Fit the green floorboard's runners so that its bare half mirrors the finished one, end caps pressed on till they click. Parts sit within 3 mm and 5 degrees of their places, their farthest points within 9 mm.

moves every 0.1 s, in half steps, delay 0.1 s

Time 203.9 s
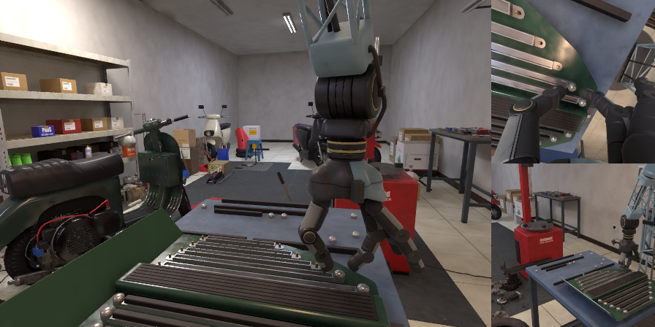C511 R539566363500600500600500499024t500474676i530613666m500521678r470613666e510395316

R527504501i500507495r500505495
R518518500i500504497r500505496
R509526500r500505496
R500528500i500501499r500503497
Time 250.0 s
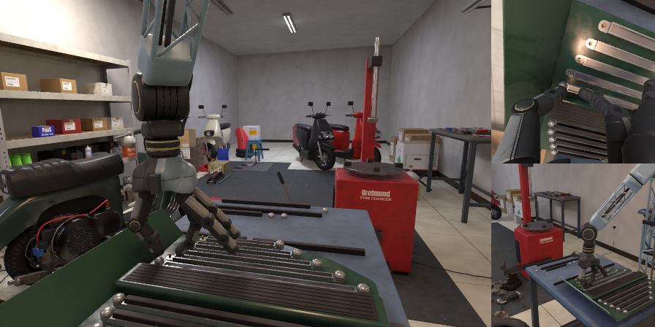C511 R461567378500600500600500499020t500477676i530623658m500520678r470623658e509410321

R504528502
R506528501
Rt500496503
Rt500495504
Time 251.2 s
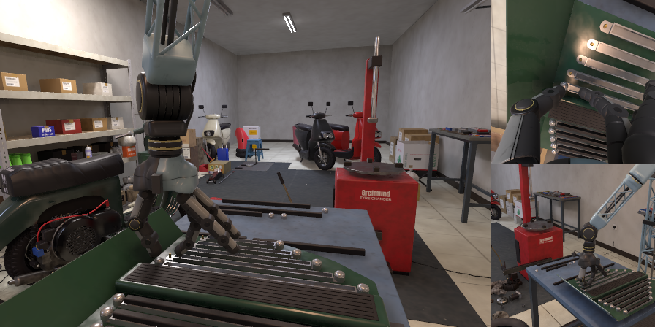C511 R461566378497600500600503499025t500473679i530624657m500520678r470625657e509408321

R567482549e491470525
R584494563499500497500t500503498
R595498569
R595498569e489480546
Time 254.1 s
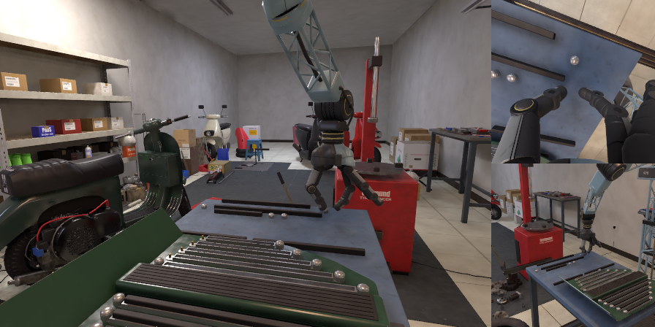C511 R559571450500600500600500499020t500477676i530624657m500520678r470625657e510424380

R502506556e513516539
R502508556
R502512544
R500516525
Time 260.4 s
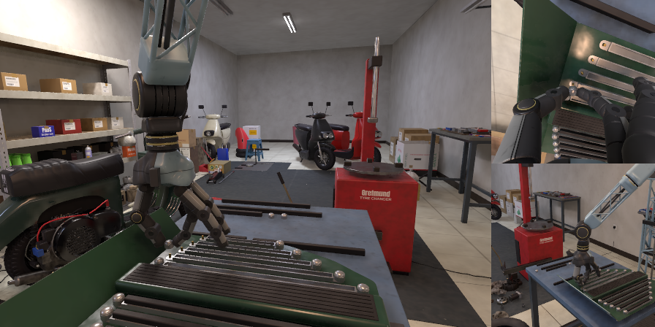C511 R459566385500600500600500498013t500481676i530610668m500517678r470610667e509413324

R500514500
R500506500
hold
hold
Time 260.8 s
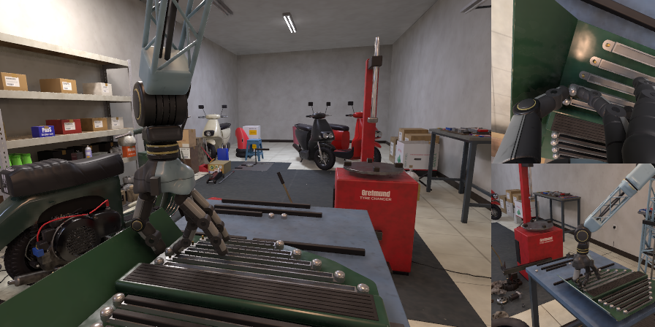C511 R459569385500600500600500498013t500481676i530610668m500517678r470610667e509416324

hold
Rt500502499m500498499
Rt500499500m500499500
Rm500501500
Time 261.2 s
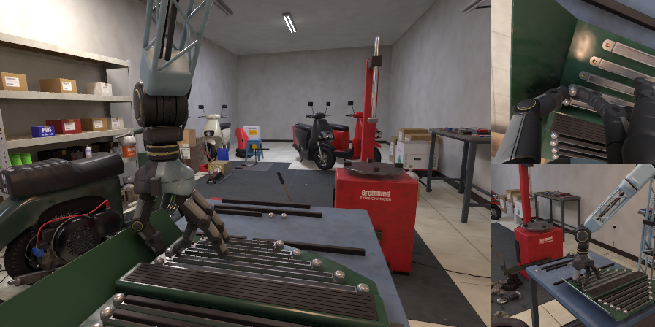C511 R459570385500600500600500498013t500481676i530610668m500517678r470610667e509416324

Rt500499500
Rt500499500m500501500
Rt500498500m500502500
Rt500497500m500502500
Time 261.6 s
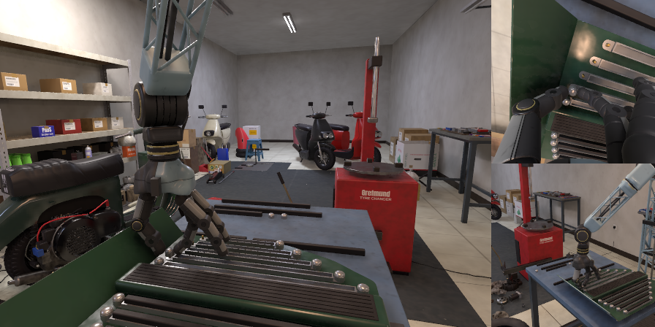C511 R459570385500600500600500498016t500479676i530610668m500518678r470610667e509416324

Rt500498500i500506496m500503500r500506496
Ri500510493m500502500r500509494
Ri500511492r500511492
Ri500508493r500509494
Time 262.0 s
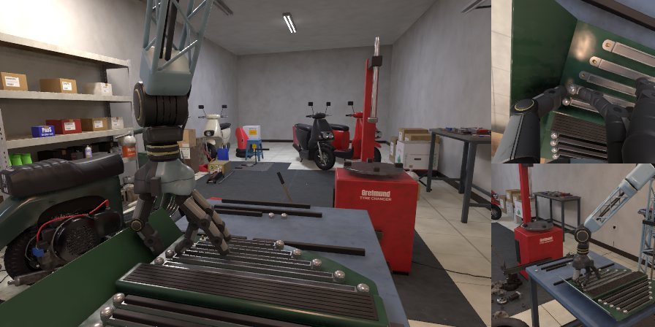C511 R459570385500600500600500498020t500477676i530615665m500521678r470615665e509416324

Ri500505495r500506495
R500494500
R500482500i500503498r500502498
R506476501
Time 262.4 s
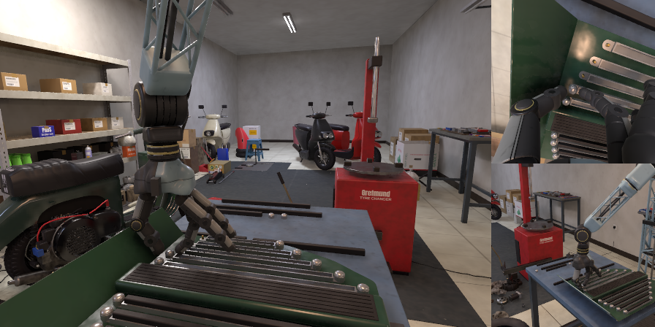C511 R459569385500600500600500498021t500477676i530623658m500521678r470623658e509416324

R518480500
R527492501
R530500500
R522510498
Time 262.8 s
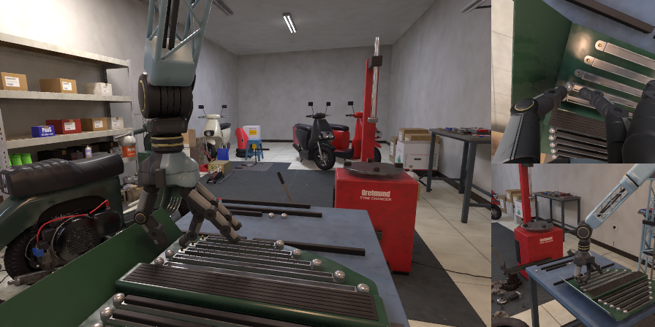C511 R462566385499600500600501499021t500477676i530625657m500521678r470624657e509411323

R512520499
R504528500e502526505
R502528501e502526505
R504528502499500497500e503530504
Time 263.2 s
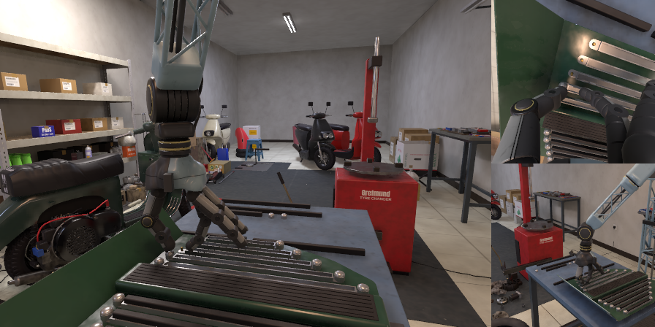C511 R464568385499600500600501499019t500478675i530625657m500521678r470624657e509412323

R506528501t500497502
Rt500495503
hold
Rt500493504
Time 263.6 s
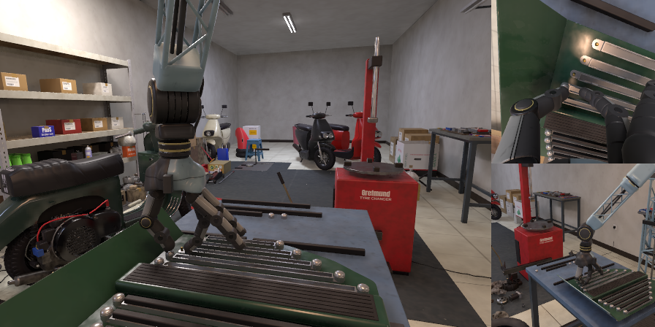C511 R463568385497600500600503499017t500481673i530625657m500521678r470624657e509412323

R508524502
R504514500500500496500t500492505
R502502501499500497500t500492505
R499492502t500492505
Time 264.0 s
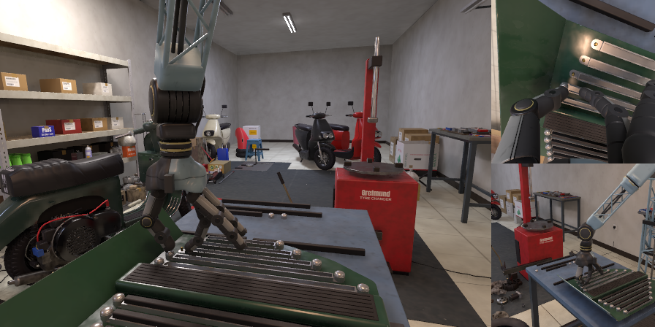C511 R464568385497600500600503499019t500479675i530625657m500521678r470624657e509412323

R496482507500500500500t500492504
R499474524500496500500t500498501
R505472546500492500500t500503498e493488521
R507482576501486498500t500504497
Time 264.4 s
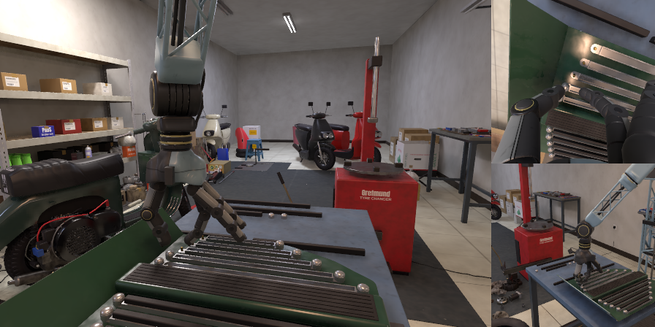C511 R464564388497600500600503501025t500472679i530625657m500521678r470624657e508409324

R507492597501482498500
R508496613499480497500e487512584
R511500617499480497500e490518587
R510500618500480500500e492518591
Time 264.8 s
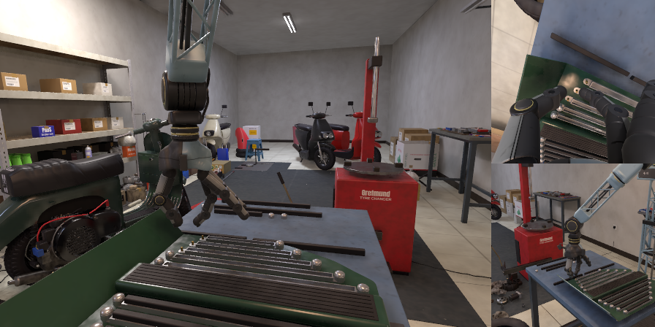C511 R465562407498600500599502513021t500476676i530625657m500521678r470624657e506409336

R511502615500478500500e496520588
R511500617500478500500e500522590
R511502617500480500500e504524586
R509500616502480501500
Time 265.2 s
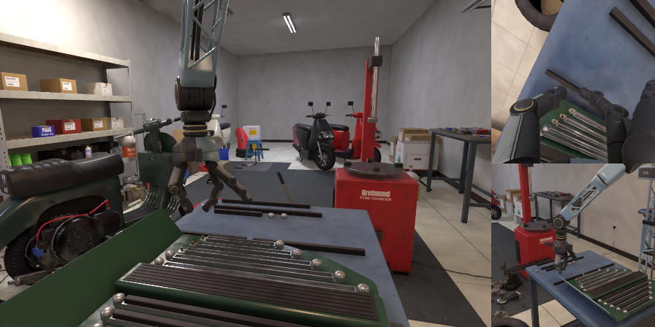C511 R467563430499600499596501528021t500476676i530625657m500521678r470624657e505414354

R509502616503480499500
R509510611501480498500
R510524605500482500500e522546591
R508532588502484501500
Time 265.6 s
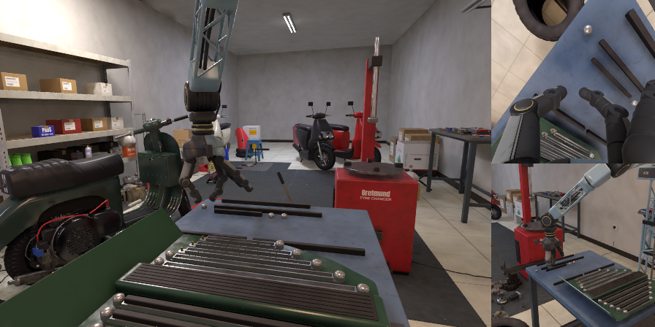C511 R469564453501600499591500541021t500476676i530625657m500521678r470624657e507419372

R506534566502488501500
R503530542502492501500
R503522529
R502512513501498503500
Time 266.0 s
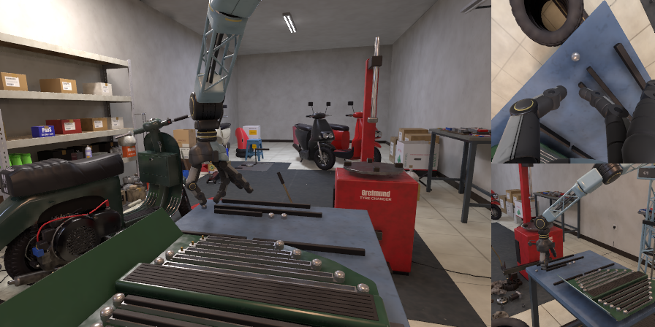C511 R470571466501600500588500548021t500476676i530625657m500521678r470624657e512428386

hold
R498498499
hold
hold
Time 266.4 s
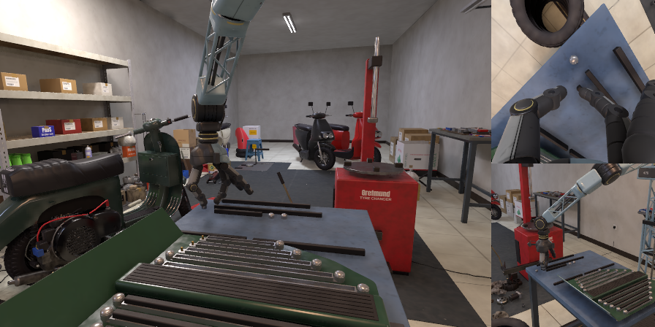C511 R470571467500600500587500549021t500476676i530625657m500521678r470624657e513429388

R494502511
R486502522
R479504539
R474506549
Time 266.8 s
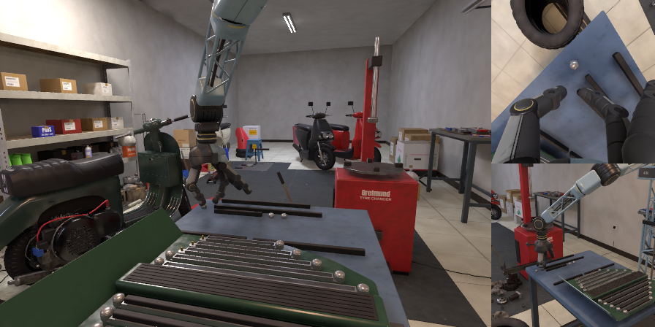C511 R468572470500600500587500549021t500476676i530625657m500521678r470624657e514431390

R475510548
R478510538500500500500
R486518522
R495522509
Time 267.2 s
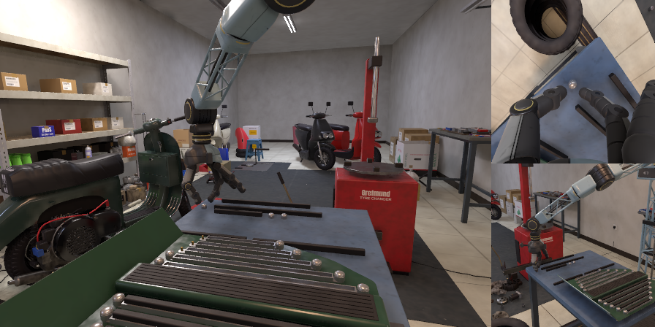C511 R464573478501600500587499548021t500476676i530625657m500521678r470624657e520439401

R499524502
R500520500
hold
R500504500
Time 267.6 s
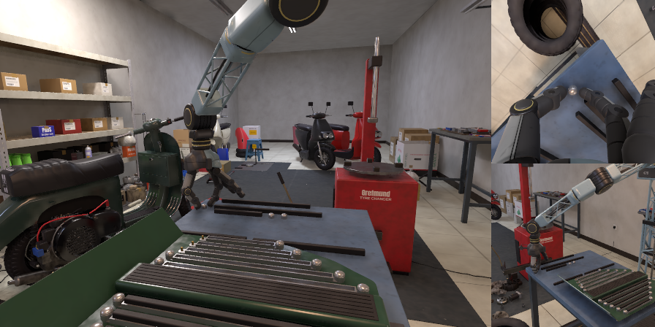C511 R463578479500600500587500549021t500477676i530625657m500521678r470624657e524444405

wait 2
R500502500t500503500m500496500
R500500500t500505500m500495500
hold
Rt500505500m500495500
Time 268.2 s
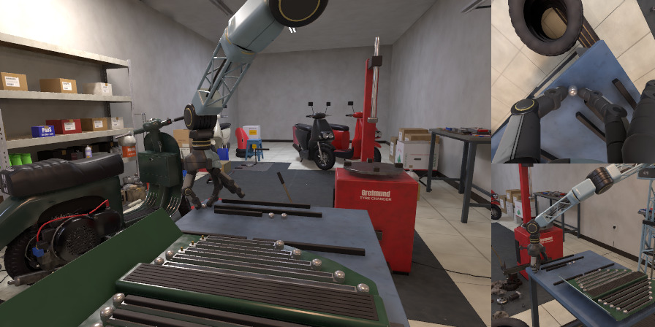C511 R463578479500600500587500548016t500479676i530625657m500518678r470624657e524444405

Rt500501500m500498499
Rt500502499i500497502m500495498r500496504
Ri500495504r500495505
Rt500503499i500495505m500494498r500493506
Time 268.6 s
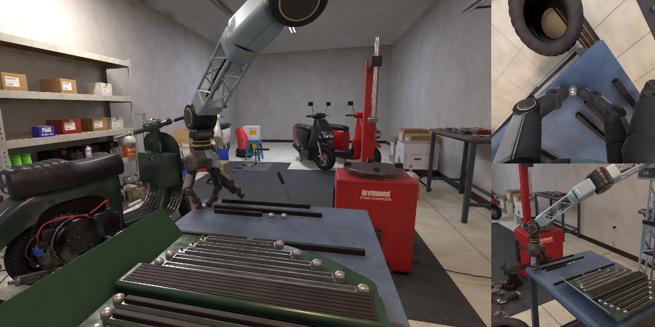C511 R463578479500600500587500548013t500480676i530622659m500517678r470623658e524444405

Ri500498502r500493505
Rr500496503
Ri500499500r500495503
R500494500i500499501r500495504
R500484500
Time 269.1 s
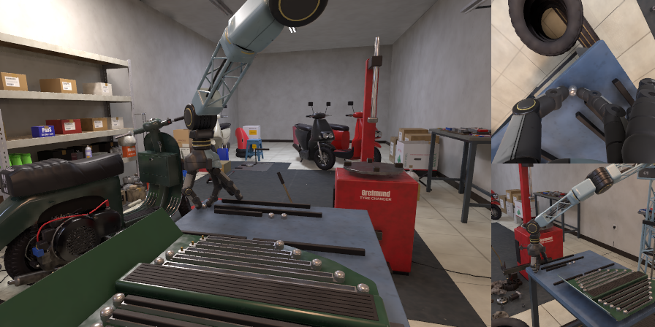C511 R463578479500600500587500548013t500480676i530617663m500516678r470616664e524444405

R498464499i500496503r500497502e478470477
R499444493t500504499i500499501e465452463
R499436481500504500500
R499438463500508500500i500500499
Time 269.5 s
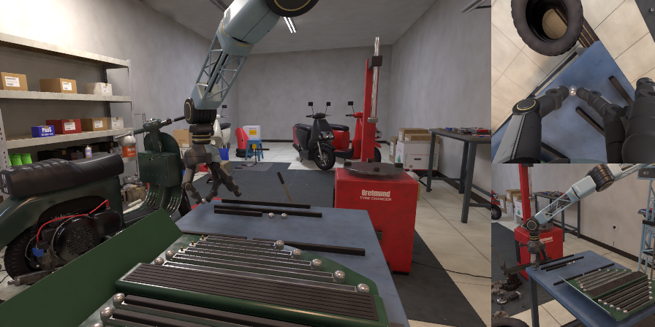C511 R463572479500600500587500549013t500480676i530615666m500516678r470610668e520438401

R501456439501510498500i500500499
R501474412499514497500
R501492392499518497500i500496503m500495499e467464401
R500498385499520497500e473470393
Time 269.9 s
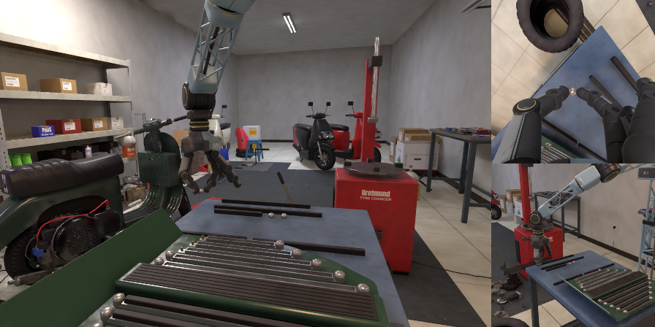C511 R463562467499600500591501542013t500480676i530615664m500516678r470611668e512425387

R500500380501520498500e476474392
R500498380500520500500e481470399
R500498380498520499500e487476400
R500500380498520499500
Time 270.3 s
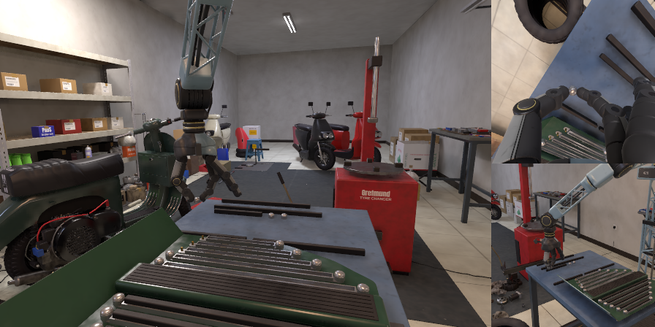C511 R463562444499600501596501529013t500481676i530611668m500517678r470611668e506419366

R500500380499520497500
R499500382499520497500
R499500382498520499500e505484405
R499500386500520500500
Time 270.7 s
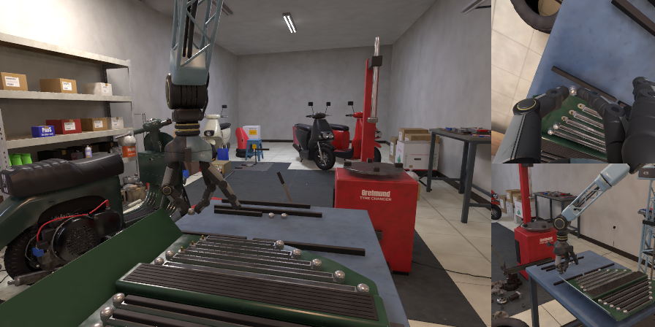C511 R463562420500600500599500515013t500481676i530610668m500517678r470611668e505413347

R502500394500518500500
R500498410498514499500
R500500432498512499500
R500500453499508497500e508498464
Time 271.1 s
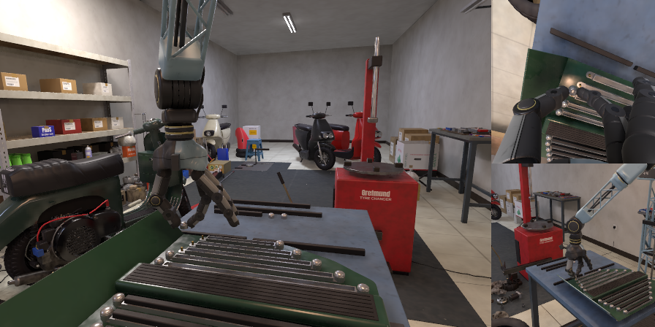C511 R463562399499600500600501503013t500481676i530610668m500517678r470611668e507410331

R502500471e506502476
Re503500490
hold
hold
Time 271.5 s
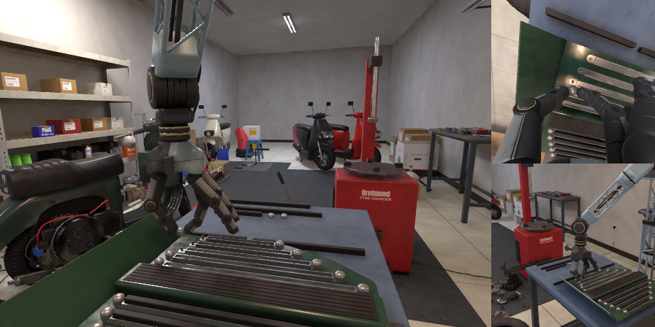C511 R464562392500600500600500499013t500481676i530610668m500516678r470611668e508409326

R500500500
R499502497
R500514500
R500526500
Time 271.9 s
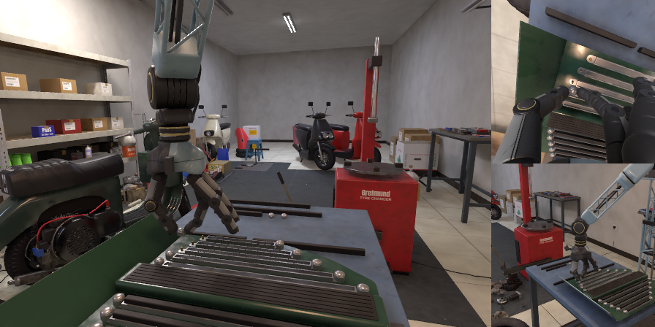C511 R463562392500600500600500499013t500481676i530610668m500516678r470611668e508409326

R500532500499502502500
R500528500e502522505
R501522503
R500514500
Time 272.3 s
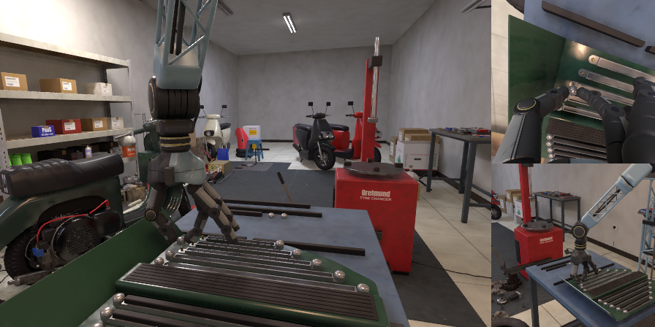C511 R463567392500600499600500498013t500481676i530610668m500516678r470611668e508413327

R498506499
hold
hold
hold
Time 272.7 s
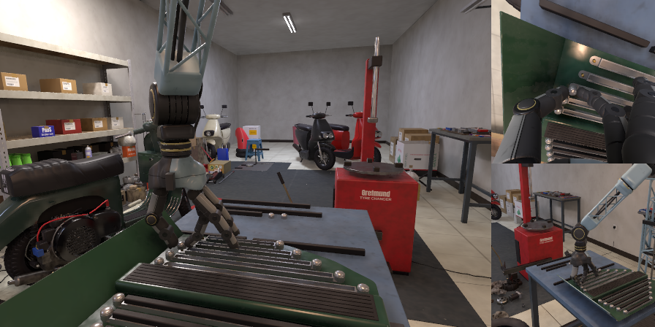C511 R463569392500600499600500498013t500481676i530610668m500516678r470611668e508415328

Rt500502499m500497499
Rt500499500m500499500
Rm500501500
Rt500499500m500501500
Rt500499500m500502500
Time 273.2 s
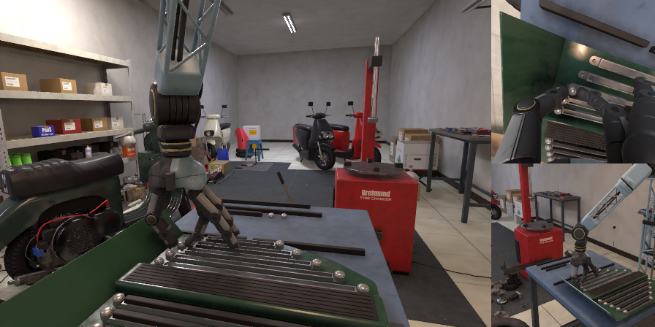C511 R463569392500600499600500498014t500479676i530610668m500517679r470611668e508415328

Rt500498500
Rt500497500i500501499m500503500r500501499
Rt500498500i500507495r500507495
Ri500511492r500510492
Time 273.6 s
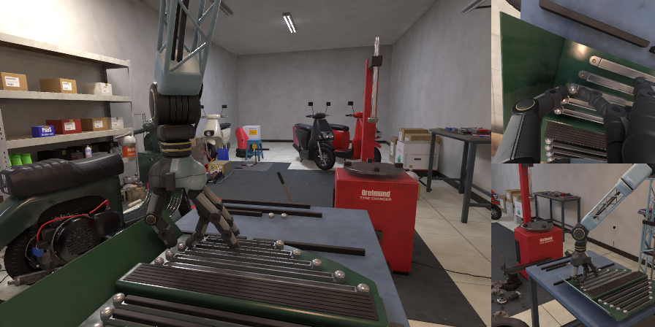C511 R463569392500600499600500498018t500478676i530610668m500519679r470611668e508415328

Ri500511491r500510492
Ri500508494r500508494
hold
R500494500i500505496m500500499r500503498
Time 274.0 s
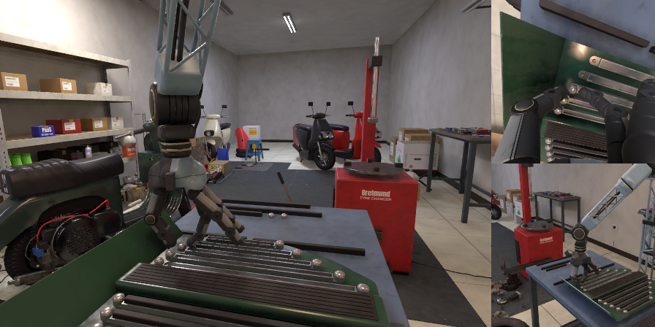C511 R463569392500600499600500498021t500477676i530620661m500521679r470621659e508415328

R500484500i500503497r500501499
R506478501
R516480500
R525490500i500503497
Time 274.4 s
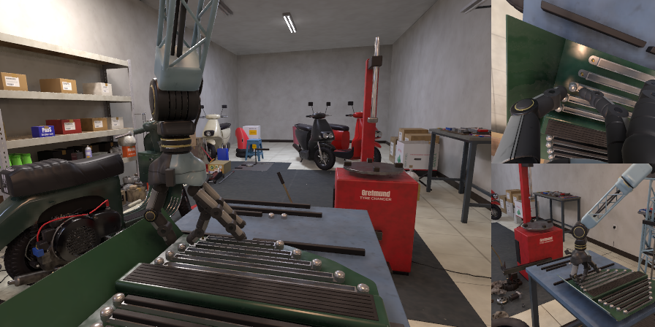C511 R464567392500600499600500498020t500477676i530623659m500521678r470624657e508413327

R529500502501500498500
R522512501e502510492
R512522499
R504528500
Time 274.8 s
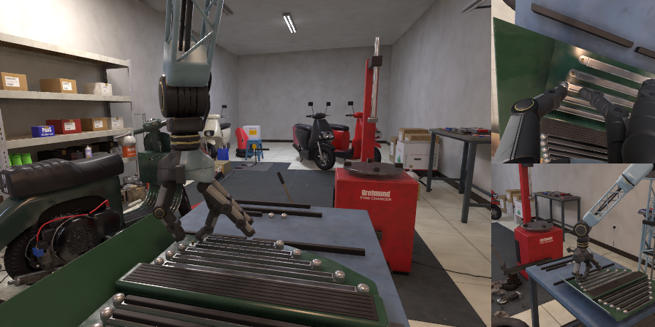C511 R469566392500600500600500498021t500477676i530622659m500521678r470624657e508411326

R502528501
R504530500
hold
Rt500496502
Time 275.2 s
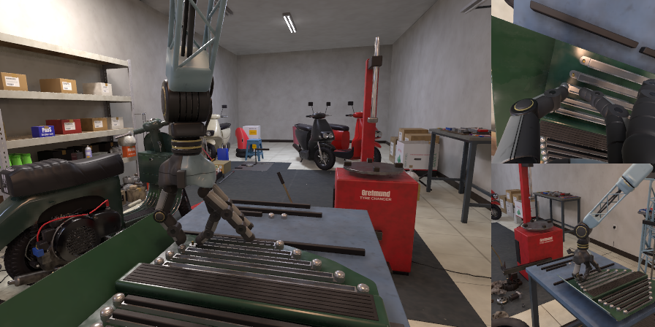C511 R468568392498600500600502499018t500479674i530622659m500521678r470624657e508412327

R507526499t500496503
Rt500495503
R507524499t500495504
R504514500500500496500t500494504
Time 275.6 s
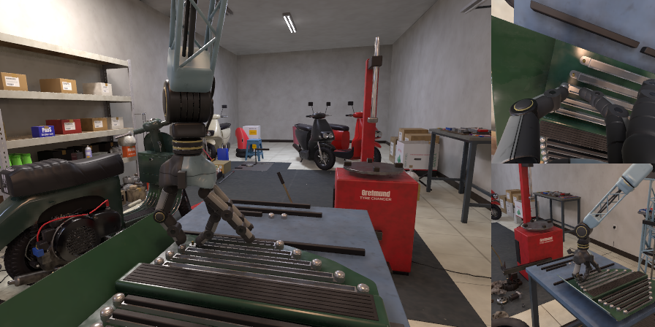C511 R468568392497600500600503498018t500479674i530622659m500521678r470624657e508412327

R503502499499500497500
R502490501501500498500t500493504
R503480506501498498500e501486494
R517472518501494498500t500498501e498478504
